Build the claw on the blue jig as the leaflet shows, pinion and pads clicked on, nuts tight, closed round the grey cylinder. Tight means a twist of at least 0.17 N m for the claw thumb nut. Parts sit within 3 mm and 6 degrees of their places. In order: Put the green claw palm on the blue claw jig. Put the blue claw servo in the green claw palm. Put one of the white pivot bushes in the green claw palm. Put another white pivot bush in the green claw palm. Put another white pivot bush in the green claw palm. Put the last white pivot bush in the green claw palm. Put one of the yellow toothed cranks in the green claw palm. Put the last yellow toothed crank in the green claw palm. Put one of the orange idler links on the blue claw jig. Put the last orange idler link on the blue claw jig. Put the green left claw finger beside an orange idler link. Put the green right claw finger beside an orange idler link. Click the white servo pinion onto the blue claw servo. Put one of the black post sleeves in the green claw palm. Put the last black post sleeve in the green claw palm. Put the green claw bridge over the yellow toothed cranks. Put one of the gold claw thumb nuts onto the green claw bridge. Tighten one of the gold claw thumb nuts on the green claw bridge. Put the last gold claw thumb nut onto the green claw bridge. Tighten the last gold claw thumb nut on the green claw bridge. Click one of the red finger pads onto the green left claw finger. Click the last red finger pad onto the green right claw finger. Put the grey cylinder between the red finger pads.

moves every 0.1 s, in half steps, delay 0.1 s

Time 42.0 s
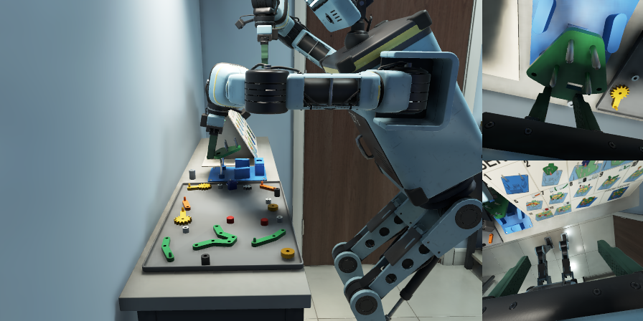C515 R519507591499600499504501600110e548477658 L475572537481598501501501400035e514516465

L498502493
hold
L503504497
L504504501
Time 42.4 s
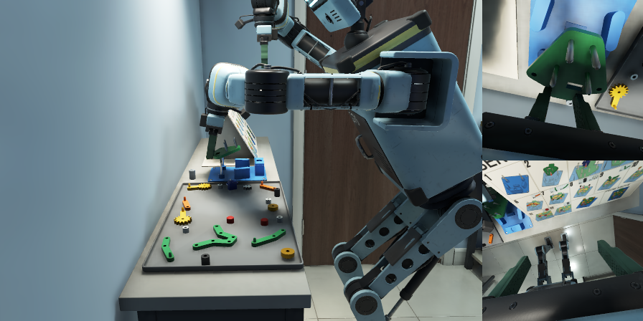C515 R518507591500600499503501600110e548477658 L475572537480598501501501400035e514516464

hold
L503504503
hold
L500504503
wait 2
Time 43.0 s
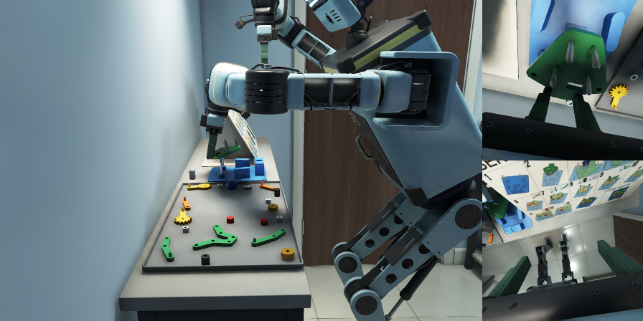C515 R519507591500600499503501600110e548477658 L475572537480598501500501400035e514516465

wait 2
L500500500
L501500501
L500500503499502499500
L500504503
L500508500
L501512499
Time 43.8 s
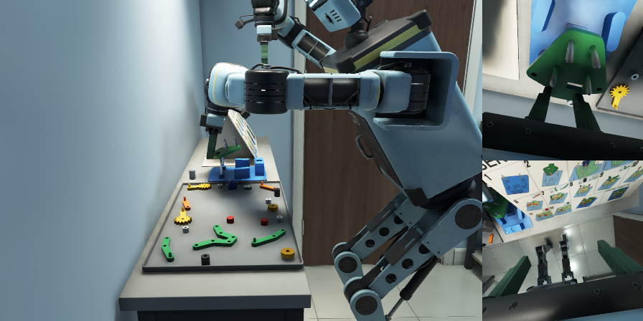C515 R519507591500600499504501600110e548477658 L475572537481598501500500400035e514516465

L500516497
L499520499
L499522499
L496520499
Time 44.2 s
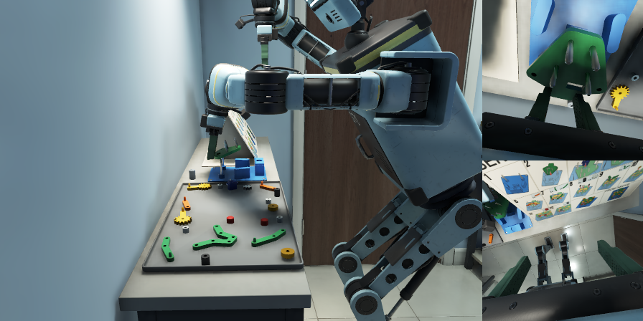C515 R519507591499600499503501600110e548477658 L476573538482598500500500400035e514517466

L497500497
hold
hold
hold
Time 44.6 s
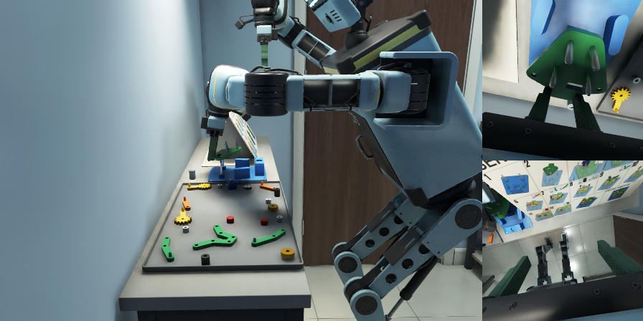C515 R518507591500600499504501600110e548477658 L476573538481598500500500400035e514517465

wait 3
L497504500
L499506499
L499510499
L499516499
L499520499
L499500499500500500500
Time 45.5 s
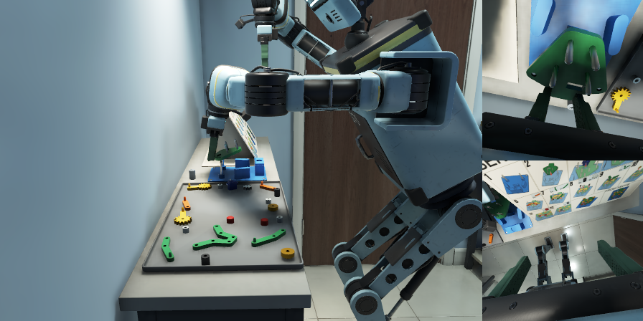C515 R519507591499600499503501600110e548477658 L476573538481598501500501400035e514517465

hold
hold
hold
hold
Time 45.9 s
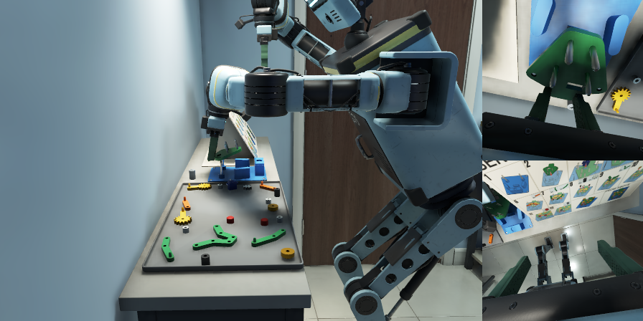C515 R519507591500600499504501600110e548477658 L476573538481598500500501400035e514517465

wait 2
L500502500500502500500
L500504500
L503504500
hold
L504506501
L506506503
L503506503
L502506504
L499506504
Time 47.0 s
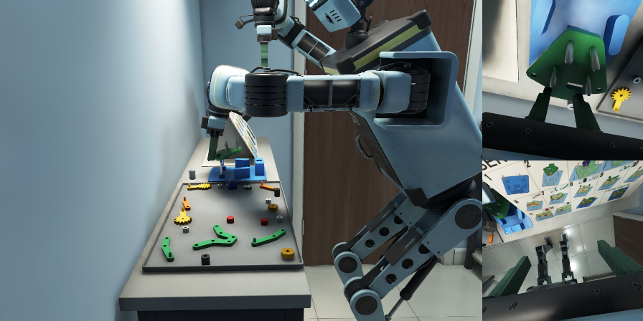C515 R519507591500600499503501600110e548477658 L476573538480598501500501400035e514517465

L497506503
L496504502
L494504500
L496504499
L497504497
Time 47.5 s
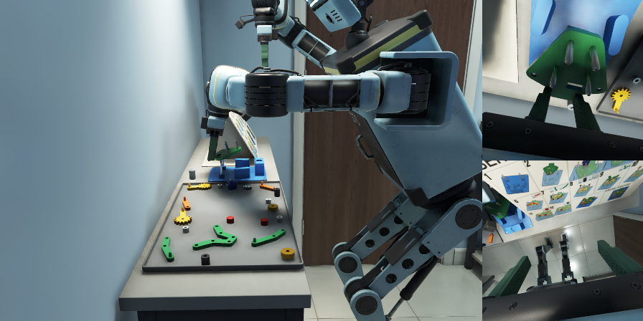C515 R519507591499600499504501600110e548477658 L476573538481598500500501400035e514517465

L498504496
L501504496
hold
L504506498
hold
L506506500
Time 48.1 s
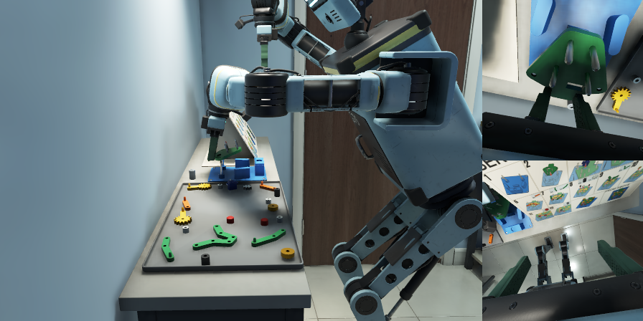C515 R518507591500600499503501600110e548477658 L476573538480598501500501400035e514517465

L504506501
L503506500
L500506500
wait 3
L500504500
L500502500
hold
L497502500499502501500
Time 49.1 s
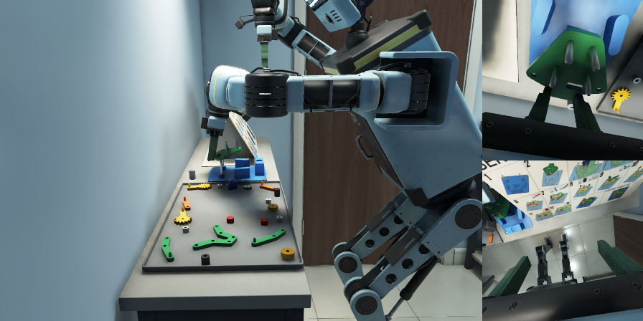C515 R519507591500600499503501600110e548477658 L476573538481598501500501400035e514518465

L496504499
L496510499
L496514499
L496520499
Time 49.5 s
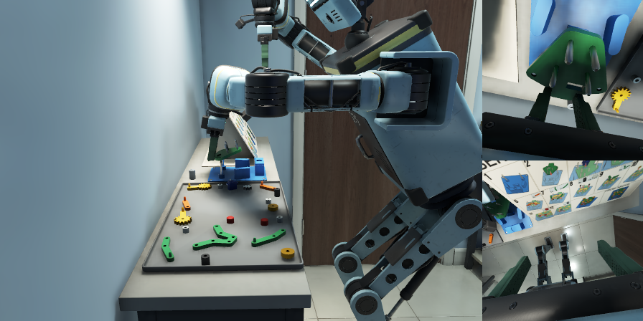C515 R519507591499600499503501600110e548477658 L476573538480598501500501400035e514518465

L496524499
L497500500500500500500
hold
L497500500
hold
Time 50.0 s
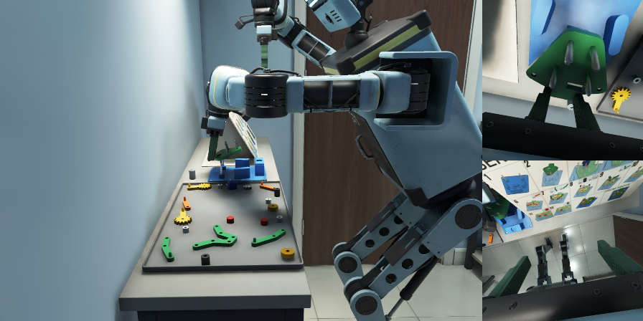C515 R518507591500600499504501600110e548477658 L476573538481598500500500400035e514518465

hold
hold
L496498499500502506500
L496496499499502513500
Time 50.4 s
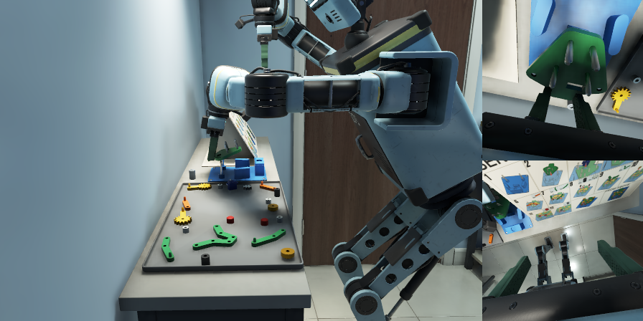C515 R519507591499600499504501600110e548477658 L476573538479598500500501400035e514518465

L496494499499502518500
L496494499501502520500
L496494499501502520500
L496494499501500520500
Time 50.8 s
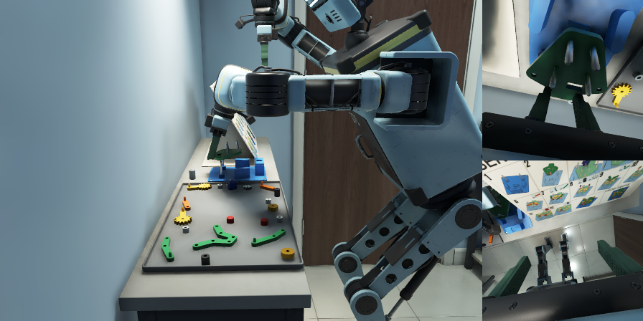C515 R519507591500600499503501600110e548477658 L476572538466594501499501400035e515517462

L496496499499500518500
L497496500499502516500
hold
hold
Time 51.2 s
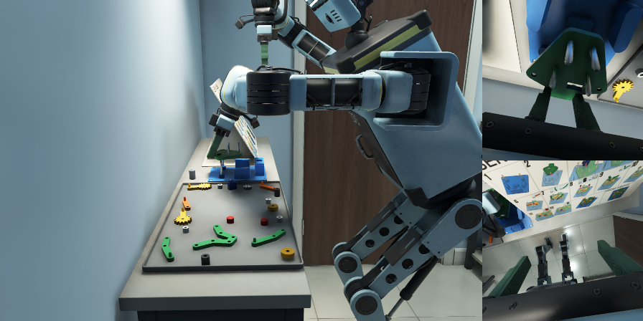C515 R519507591500600499503501600110e548477658 L475571538456590501499500400035e515516462

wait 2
L497504497
L497508497500500500500
L497510497
L497512497
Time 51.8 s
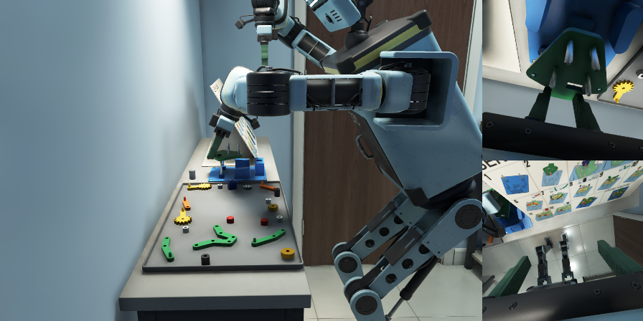C515 R519507591500600499504501600110e548477658 L475572537456590501500501400035e515517461

L496512499
L496512499
L496512499
L496512499
